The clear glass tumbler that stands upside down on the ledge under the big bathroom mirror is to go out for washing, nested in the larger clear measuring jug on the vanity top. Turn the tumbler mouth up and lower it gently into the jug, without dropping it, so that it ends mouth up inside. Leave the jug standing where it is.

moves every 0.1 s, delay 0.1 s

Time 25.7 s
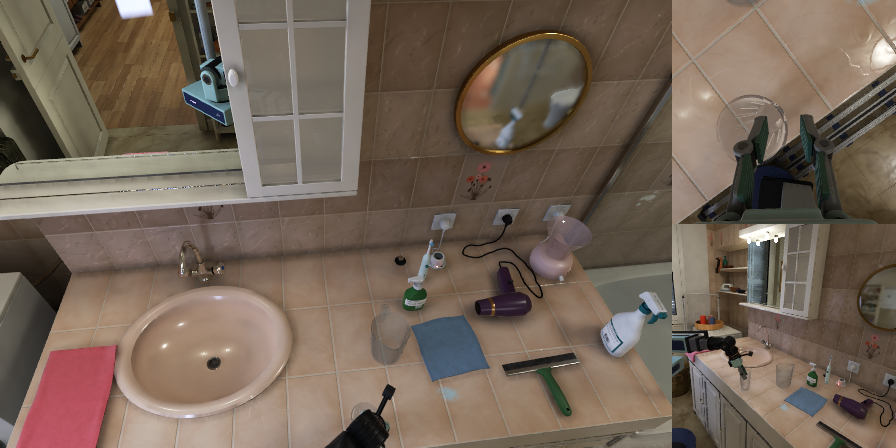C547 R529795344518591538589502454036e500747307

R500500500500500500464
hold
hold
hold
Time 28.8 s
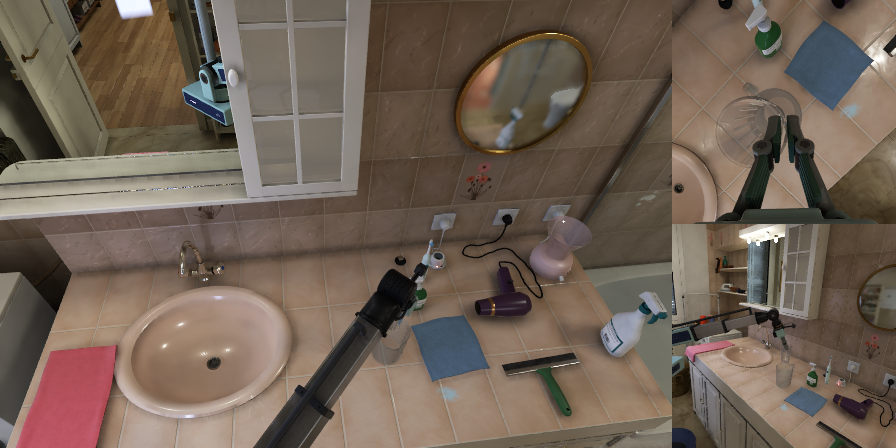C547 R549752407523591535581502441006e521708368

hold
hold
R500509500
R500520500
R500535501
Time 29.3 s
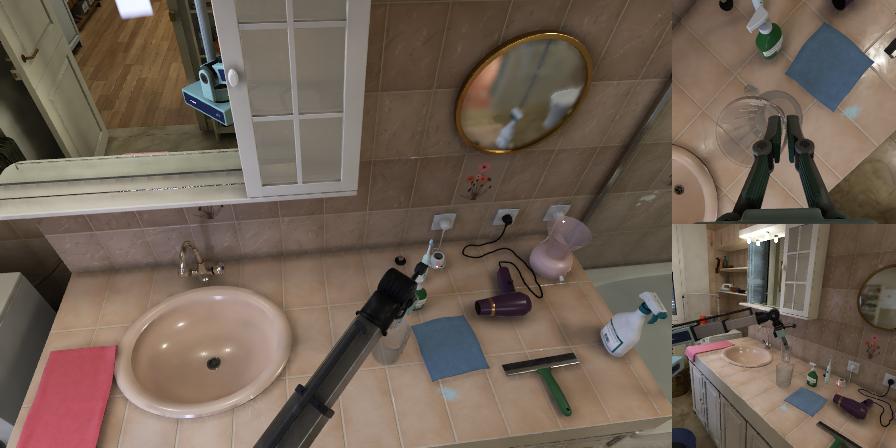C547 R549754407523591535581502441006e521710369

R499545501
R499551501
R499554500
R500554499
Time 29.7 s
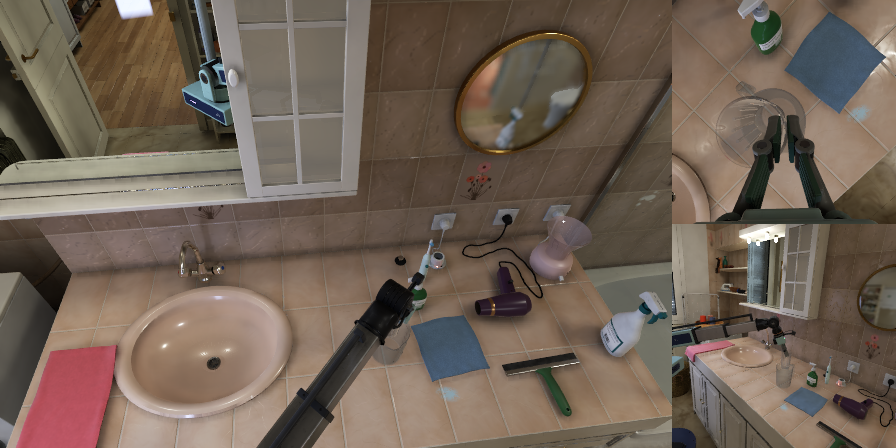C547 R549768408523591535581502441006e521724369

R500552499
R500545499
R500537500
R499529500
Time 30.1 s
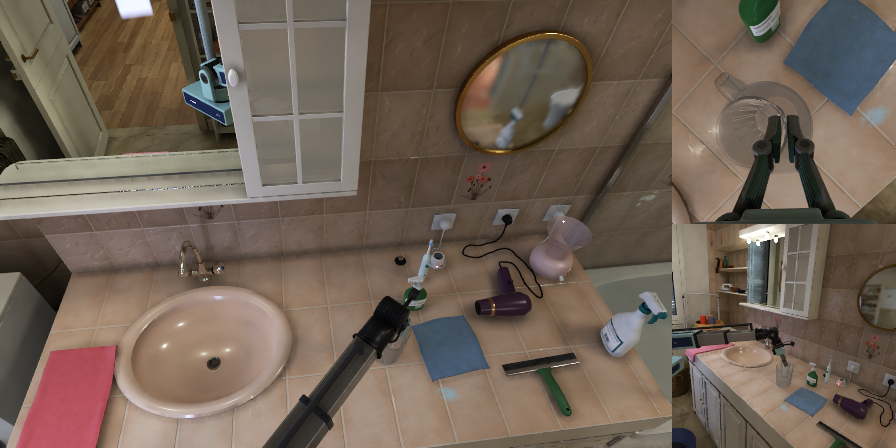C547 R549785408523591535581502441006e521738368

R499524500
R499519500
R500514500
hold
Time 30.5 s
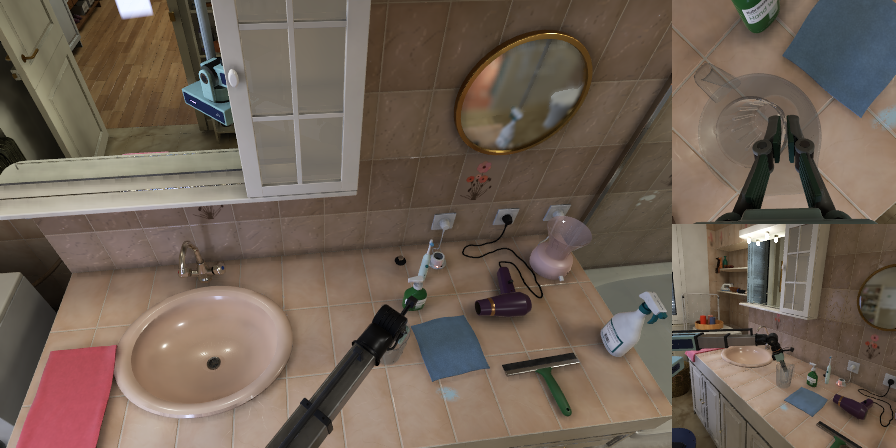C547 R549793408523591535581502441006e520744368

R500503499
hold
hold
R500502500500501500510
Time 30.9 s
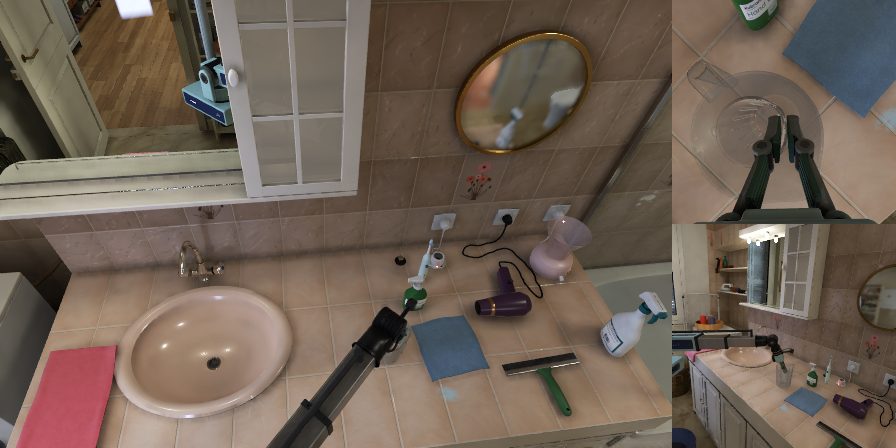C547 R549794408523591536581503441006e521745368

R500502500500501500509
hold
R500501500500500500500
R500494500
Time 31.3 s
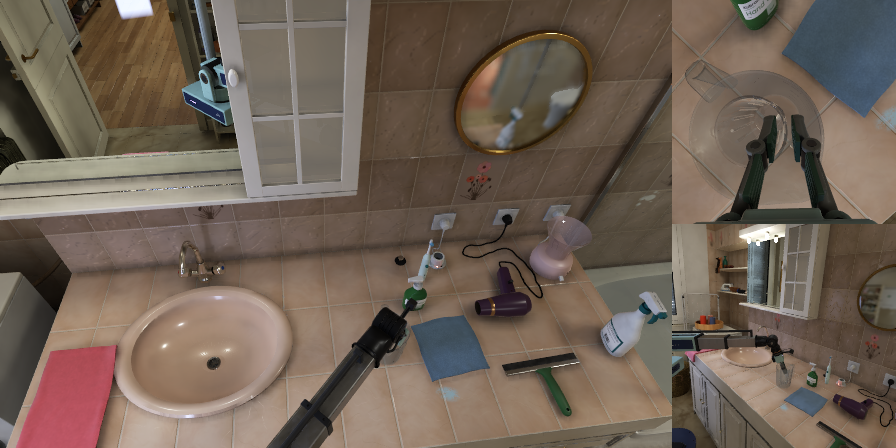C547 R549795408523591535580503440015e520745368

R500485500
R500471500
R500459500
R497451496500500500524
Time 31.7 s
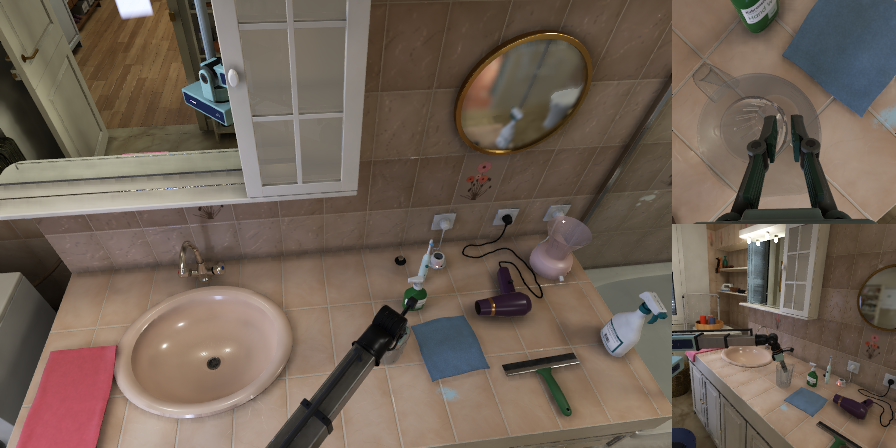C547 R549789408523591535580503440015e520739368

R491449488
R483450479500500500540
R477453470500500500540
R475460468500500500540
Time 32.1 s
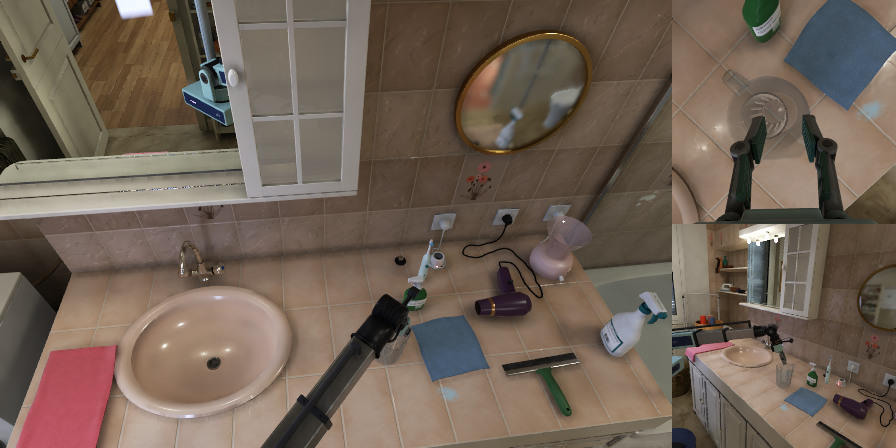C547 R546772403523591535580503440063e517724363

R478468470500500500527
R484477478
R491487488
hold
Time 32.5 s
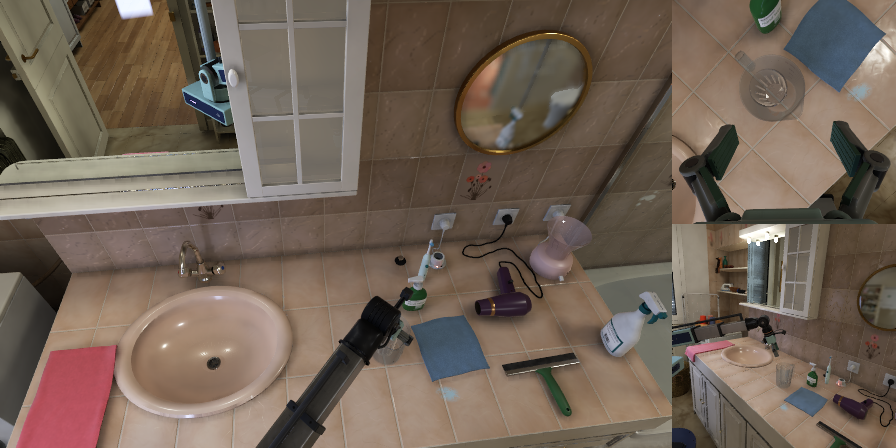C547 R539762394523591536580503440096e511717355

R499499499
hold
hold
hold
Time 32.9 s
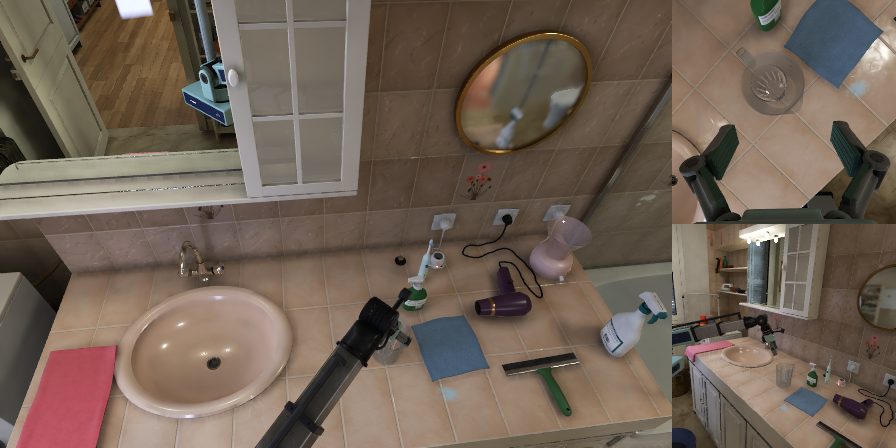C547 R539761393523591535580503440096e511717355

hold
hold
hold
hold
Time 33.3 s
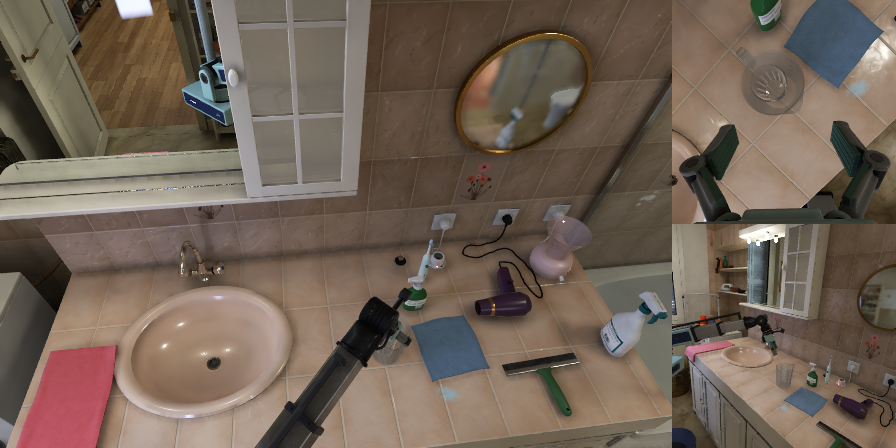C547 R539761393523591535580503440096e511717355

hold
hold
hold
hold
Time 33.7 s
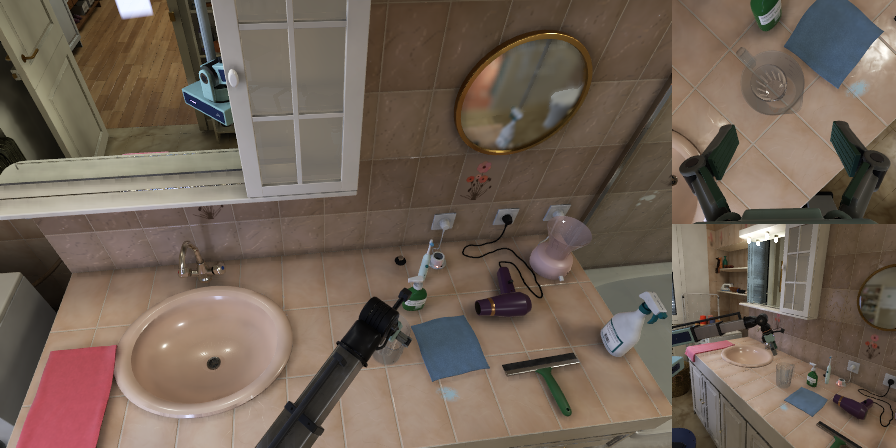C547 R539761393523591535580503440096e511717355

done
